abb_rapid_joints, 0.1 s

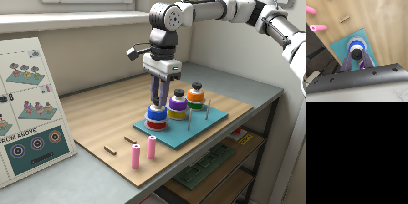R joints 42 108 -85 122 108 -85 2, 612 148 107, 0 0 -100, 98 -21 0, 29. Torso joints 556. Base. Camera 185 676 404, 59 -70 -41, -74 -67 7
MoveAbsJ [41.7,107.9,-84.6,121.9,108.0,-85.0,2.4], vmax, fine, tool0;
g_MoveTo 29.0;
Set_torso [556.0];
Set_base [0.0,0.0,0.0];

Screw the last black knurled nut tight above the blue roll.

MoveAbsJ [41.7,108.2,-84.7,122.0,108.2,-84.7,29.4], vmax, fine, tool0;
g_MoveTo 19.5;
Set_base [0.0,-0.1,0.0];
